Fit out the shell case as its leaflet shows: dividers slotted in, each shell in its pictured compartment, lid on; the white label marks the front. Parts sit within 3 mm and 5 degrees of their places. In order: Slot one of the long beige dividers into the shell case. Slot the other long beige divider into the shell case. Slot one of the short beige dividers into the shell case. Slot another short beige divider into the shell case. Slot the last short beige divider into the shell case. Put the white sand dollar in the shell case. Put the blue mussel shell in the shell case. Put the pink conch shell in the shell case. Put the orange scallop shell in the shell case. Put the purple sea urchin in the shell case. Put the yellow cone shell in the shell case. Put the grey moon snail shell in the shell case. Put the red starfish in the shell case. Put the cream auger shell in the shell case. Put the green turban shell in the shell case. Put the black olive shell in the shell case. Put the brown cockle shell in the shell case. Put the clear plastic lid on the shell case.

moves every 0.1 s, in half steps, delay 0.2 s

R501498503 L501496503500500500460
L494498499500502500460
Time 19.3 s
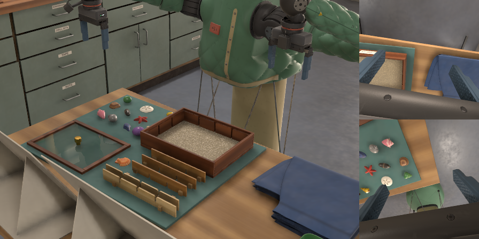C529 R425648662500600500431500572110e390611782 L580646591500600500569500428110e690647615

L482504492500508500460
L461512480500516500500
L437520465500524500460
L414526452500532500460
L400532442499540502468
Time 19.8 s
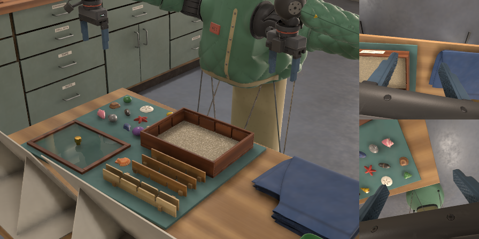C529 R425648662500600500431500572110e390611782 L572649586500600501561500421049e687638612

L391536437497544501500e414392461
L388538433497544501500e400402458
L386538434499544502500e387416455
L388536435498544503500
L386536434498546503500
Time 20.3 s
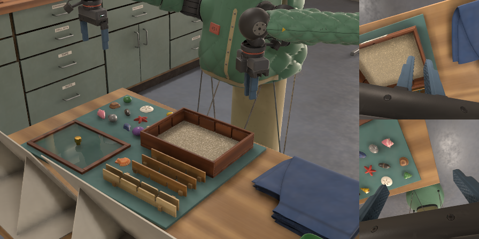C529 R425648662500600500431500572110e390611782 L542660567501600501524501403017e666613603

L386536434499546502500
R500496504 L389536436499544502500e366472462
L389536436496544503500e365490463
L389538436497544501500e356488470
L389536436499544502500e346480480
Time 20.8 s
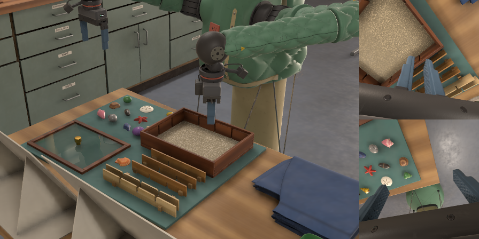C529 R425648662500600500431500572110e390611782 L512671549501600500483501402017e634602594

L389534436499544502500
L389534436496544503500
L396534440496540503500
L407532446499538502500
L431522459499528502500
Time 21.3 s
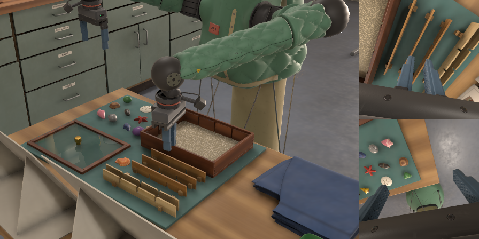C529 R425648662500600500431500572110e390611782 L484681532501600500447501415017e599602590

L455512475497518501500
L476502489497510501500
hold
L499496502
hold
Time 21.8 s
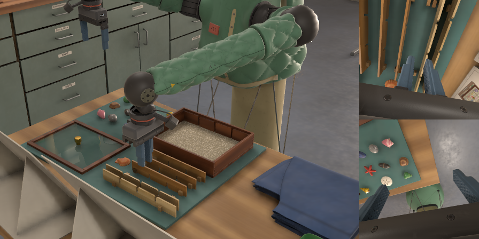C529 R425648662500600500431500572110e390610782 L475684527500600500437500422017e585606590

hold
hold
L501494503
L502492505
L502492505
hold
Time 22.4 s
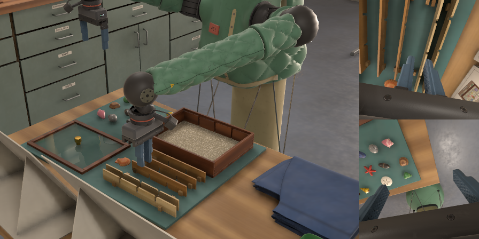C529 R425648662500600500431500572110e390610782 L475684527500600500437500422017e585606590

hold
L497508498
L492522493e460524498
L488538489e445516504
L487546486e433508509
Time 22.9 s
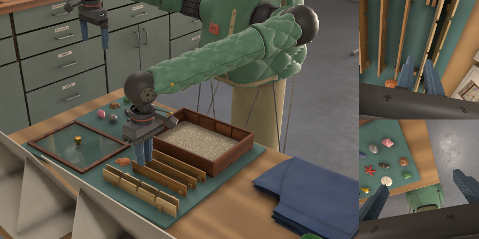C529 R425648662500600500431500572110e390610782 L475685526500600500437500422017e583607589

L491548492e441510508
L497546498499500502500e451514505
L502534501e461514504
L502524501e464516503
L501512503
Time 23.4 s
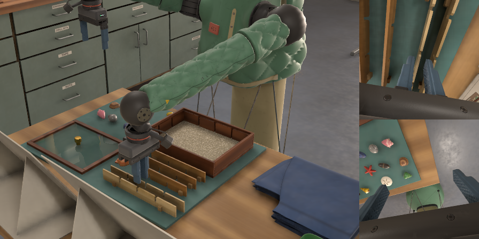C529 R425648662500600500431500572110e390610782 L473698524500600500437500422017e575606591

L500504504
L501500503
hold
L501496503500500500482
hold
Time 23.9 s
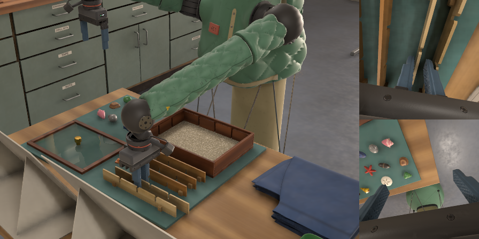C529 R425648662500600500431500572110e390610782 L473702524500600500437500422017e574606591

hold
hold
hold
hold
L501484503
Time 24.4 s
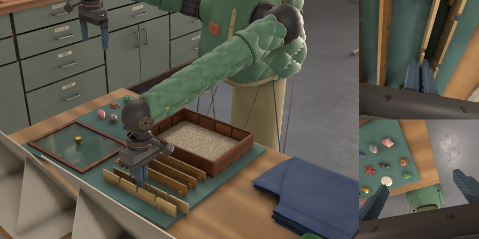C529 R425648662500600500431500572110e390610782 L473702524500600500437500422003e574606591

L501468503
L501442503
L502424505
L507422516
L514432528
L527454550e520468509
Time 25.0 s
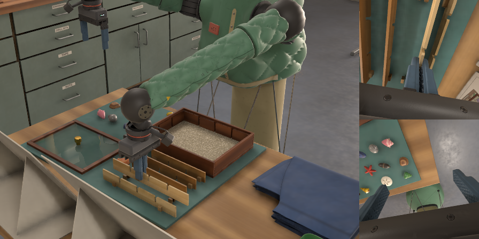C529 R425648662500600500431500572110e390610782 L473690524499600500437500422003e577600593

L539474570499500497500e534466510
L549488592e551466508
L555494606499500497500
L558496613
L558496613
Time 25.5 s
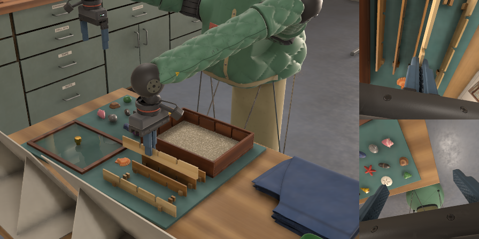C529 R425648662500600500431500572110e390610782 L482682541500600499437499422003e594587596

L559498611499502497500
L556498609
L549498596
L542496581501500498500e524486511
L531498559
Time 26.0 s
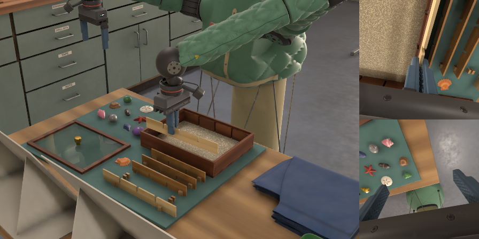C529 R425648662500600500431500572110e390610782 L497682569501600498436499423003e612580601

L518496538501500498500
L508498518
hold
L501496503
hold
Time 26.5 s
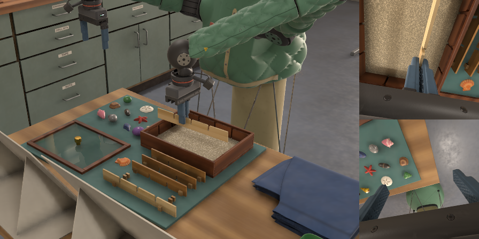C529 R425648662500600500431500572110e390611782 L502682580502600498436500423003e617577602

hold
hold
L499508502
L499520502
L499524502
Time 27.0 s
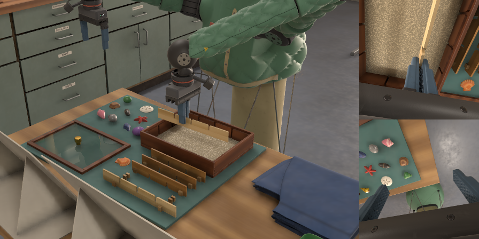C529 R425648662500600500431500572110e390610782 L502683580502600498436500423003e617577602

L501520503
L501512503
L501506503
L497502505
L496500507
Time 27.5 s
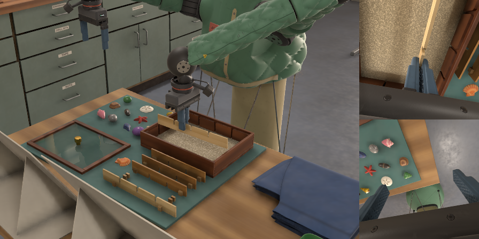C529 R425648662500600500431500572110e390610782 L502688580502600498436500423003e615579601

L496500507
L500500504501500503500
L501502503
L501502503501500503500
L501504503502500501500
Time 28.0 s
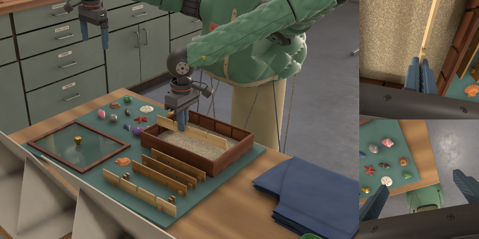C529 R425648662500600500431500572110e390611782 L502689580501600499436500423003e615580601

L502508501502500501500
L502516501
L502524501
L501530503
L501530503
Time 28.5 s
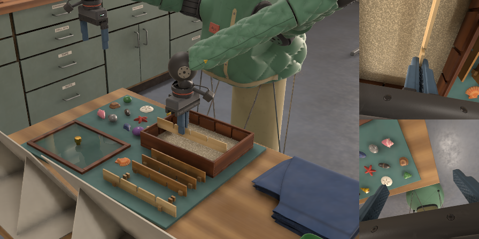C529 R425648662500600500431500572110e390611782 L502693580500600500436500423003e615582599

L501520503
L501510503
L501504503
hold
L501498503500500500500
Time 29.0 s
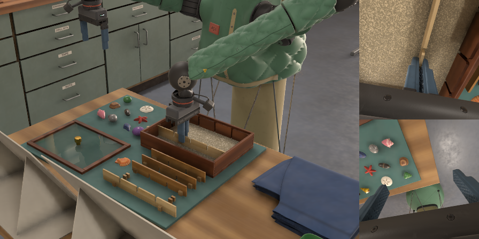C529 R425648662500600500431500572110e390610782 L502699580500600500436500423003e613584598

hold
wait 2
L501496503498500499513
hold
hold
L501496503500500500500
